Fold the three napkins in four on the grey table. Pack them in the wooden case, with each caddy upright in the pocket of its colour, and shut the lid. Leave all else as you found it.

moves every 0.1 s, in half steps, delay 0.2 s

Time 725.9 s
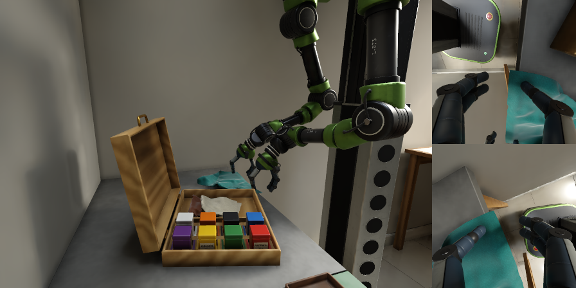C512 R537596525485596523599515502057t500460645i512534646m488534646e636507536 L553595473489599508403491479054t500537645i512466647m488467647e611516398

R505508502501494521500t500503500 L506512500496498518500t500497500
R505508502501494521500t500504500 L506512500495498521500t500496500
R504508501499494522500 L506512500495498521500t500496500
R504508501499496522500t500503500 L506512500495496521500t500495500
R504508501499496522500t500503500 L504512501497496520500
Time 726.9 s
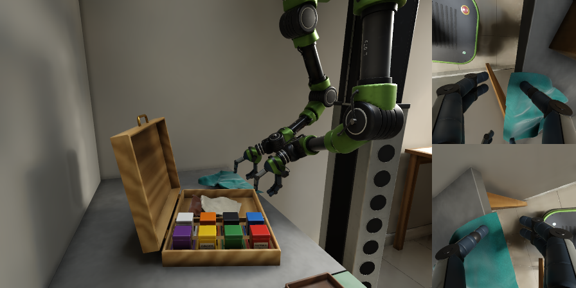C512 R538599526457588521590542508053t500464646i512534646m488534646e639504543 L554598474461592502410463477053t500536646i512466647m488466647e606517400

R500504500500496513500 L502508499498498511500t500496499
hold
hold
hold
hold
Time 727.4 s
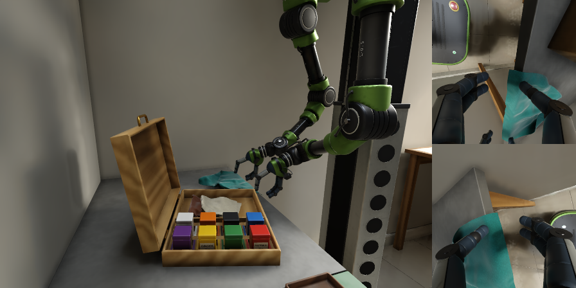C512 R538599526448583520586551511052t500465646i512534646m488534646e639504545 L555599474453588499414454477051t500534645i512466647m488466647e605517403

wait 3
R499502498 Lt500498501
hold
hold
Lt500498500
hold
hold
R498500501500500500500t500499500i500501500m500501500 L497504497500500500500t500499500i500499500m500499500
R497500503499498504500t500497500i500503500m500503500 L495504498499500503500t500502500i500497500m500497500
R496498506500496506500 L492504496498498507500t500503500
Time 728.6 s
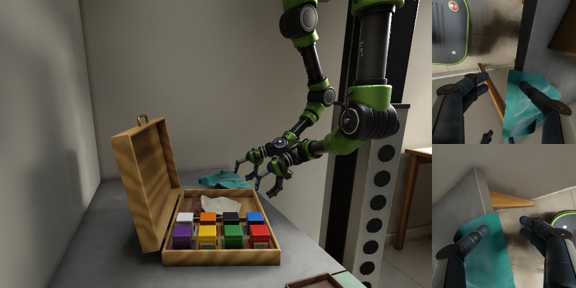C512 R538599526448583520585551511052t500465646i512534646m488534646e638504545 L555599474452588499415453477051t500534646i512466647m488466647e605517403

R494498506500496511500t500496500i500504500m500504500 L490502495499496509500t500504500i500497500m500497500
R493496505500494511500 L485500495498496511500t500505500i500497500m500497500
R492498503500494511500t500497500i500503500m500503500 L485500493498496513500t500506500i500497500m500497500
R489498500500496511500 L483498493498498511500t500503500i500497500m500497500
R488498496499496509500t500497500i500503500m500503500 L483498493499498509500t500502500i500497500m500497500
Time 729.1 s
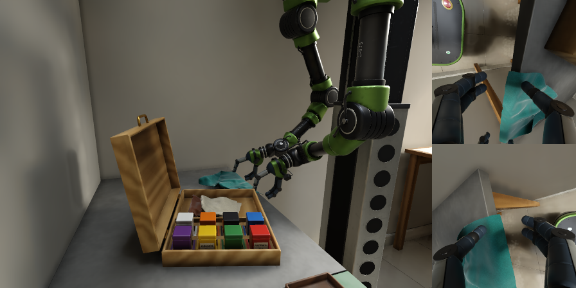C512 R537599527443580519582555513060t500461645i512538646m488538646e640504541 L553599473448585497417449476060t500539646i512462647m488462647e604517405

R483496493499498509500t500498500i500502500 L481498494498500507500
R483496493500498506500t500498500i500502500m500503500 L481498494498500507500t500502500i500498500m500498500
R481498494500498506500 L483498495498500507500
R483498493500498506500t500498500i500502500 L483498495498500507500i500498500m500498500
R481500494 L481498494t500501500
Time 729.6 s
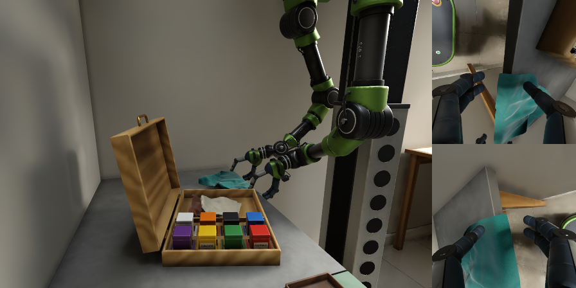C512 R534598526438577518579560514066t500458645i512541646m488541646e640505537 L549599472443582496421444476066t500542646i512459647m488459647e604517406

R480500492499498504500 L481500494499498504500
R480500492 L481500494
R481500494 L481500494
R481498494 L480500492
R481498494t500504500i500496500m500497500 L481498494t500497500i500503500m500504500
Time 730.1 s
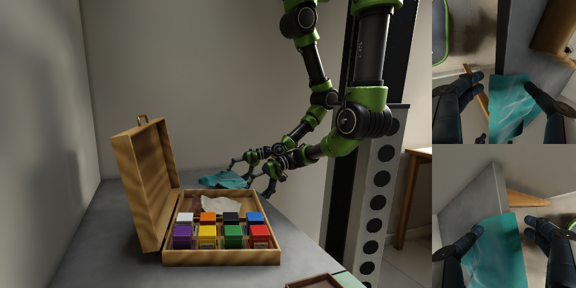C512 R530598525436575517577562515069t500456645i512542646m488542646e638506535 L545599471440580495423441476068t500543646i512458647m488458647e605517407

R485494495i500497500 L487496494t500496500m500503500
R490492497499502498500t500503500i500497500m500497500 L492490496t500497500m500503500
R497490499t500503500i500498500m500498500 L497490499501502497500t500497500i500502500m500502500
R502490499501502497500t500509499i500493500m500493500 L501490502t500491499i500507499m500507499
R504492499501500497500t500503500i500498500m500498500 L503492501t500498500i500502500m500502500
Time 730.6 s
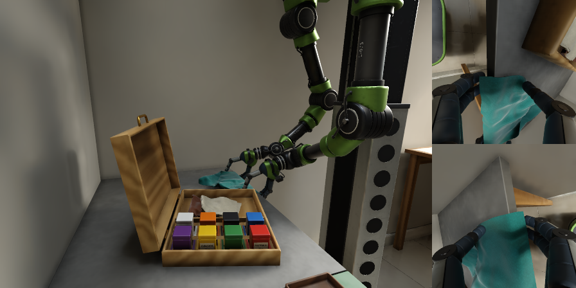C512 R527598524436575517577562515063t500460646i512540646m488539646e636507534 L542598470440580495423441476063t500540646i512460647m488460647e605517407

Rt500508499i500493500m500493500 Lt500492499i500507499m500506499
Rt500497500i500501500m500501500 Lt500503500i500499500m500499500
Li500499500
hold
R500500500
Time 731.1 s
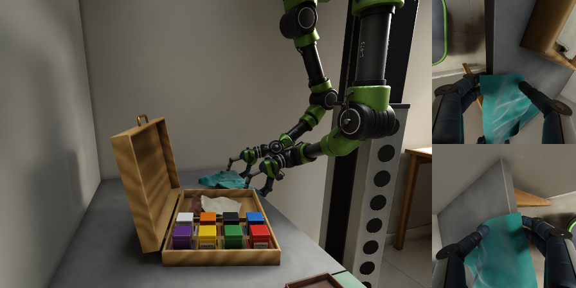C512 R527596524437576517578561515053t500466645i512535646m488536647e637507535 L543597471441581496422442476053t500535645i512464646m488465646e605517405

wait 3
R502498499t500501500i500499500m500499500 L502498499t500499500i500501500
R504496501t500504500i500497500m500497500 L503496501t500496500i500503500m500503500
R506494500t500502500 L504496501t500497500m500502500
R507494502t500504500i500497500m500496500 L505494502t500496500i500504500m500504500
R507494502t500502500i500498500 L505494502t500498500
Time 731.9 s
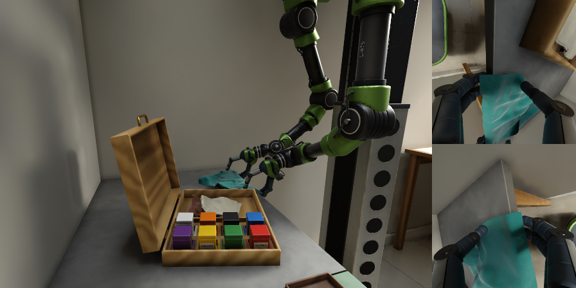C512 R528596524437576517578561515054t500464645i512535646m488536647e637507535 L543596471441581496422442476055t500536645i512464647m488465646e605517405

R507494502t500504500i500497500m500497500 L505494502499498498500t500496500i500503500m500503500
R507494502499502498500t500502500i500497500m500497500 L506496500t500498500i500503500m500503500
R506494500t500504500i500497500m500496500 L506496500t500496500i500504500m500503500
R506496500i500497500 L506496500499500498500
R507496502501500497500t500503500i500497500 L504496501501502497500t500497500m500502500
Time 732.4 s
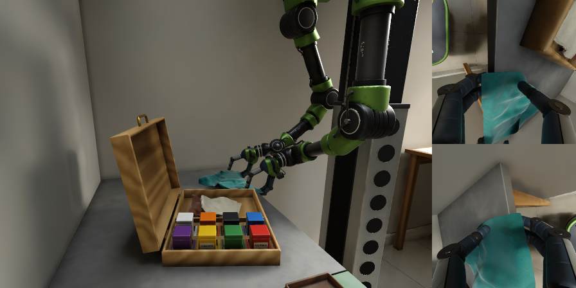C512 R529595525437576517578561515047t500468645i512532647m488532647e639506535 L544596471442581495422443476047t500532645i512468647m488468646e605517405

R507496502501500496500t500508499i500493499m500493499 L505496502t500492498i500506498m500506499
R507496502t500504500i500495500m500495500 L505496502501500496500t500496500i500505500m500504500
R506498500501500496500t500503500i500495500m500495500 L505496502501500496500t500497500m500504500
R506498500501502496500t500502500i500498500m500498500 L506498500501500496500t500498501i500503501m500504501
R506498500t500502500i500498500m500497500 L506498500t500497501i500504501
